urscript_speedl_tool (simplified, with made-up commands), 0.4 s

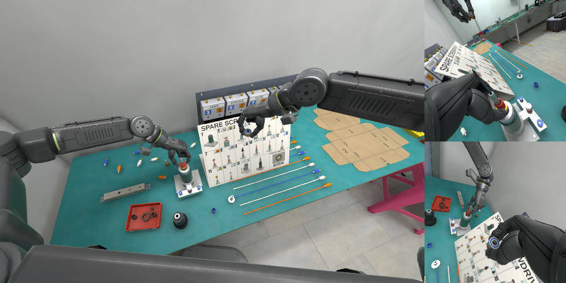R 111 373 325, -7 99 -14, -83 2 55, 14, tips 13 25 104, 20 51 105, 5 53 105, -9 36 47, -18 35 43. L -116 525 305, 8 96 -28, -96 0 -28, 14, tips 13 -22 104, 13 -59 105, 6 -37 55, -9 -36 47, -19 -35 43. Base. Head 4 52. Camera 699, 0 79 61, 100 0 0

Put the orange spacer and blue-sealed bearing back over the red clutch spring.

right: speedl(in_tool([0.079, 0.103, 0.014, 0.01, 0.03, -0.08]), a=5)
right: rq_move(255)
right: set_thumb([0.000, 0.000, 0.000])
right: set_index([0.000, 0.000, 0.000])
right: set_middle([0.000, 0.000, 0.000])
right: set_ring([0.000, 0.000, 0.000])
right: set_little([0.000, 0.000, 0.000])
left: speedl(in_tool([0.052, 0.002, -0.164, 0.00, 0.00, 0.00]), a=5)
left: rq_move(201)
left: set_thumb([-0.003, 0.002, 0.000])
left: set_index([0.000, 0.000, 0.000])
left: set_middle([0.000, 0.001, 0.010])
left: set_ring([0.000, 0.004, 0.013])
left: set_little([0.002, 0.002, 0.010])
set_base([0.000, 0.000, 0.000])
set_head([0.00, 0.00])
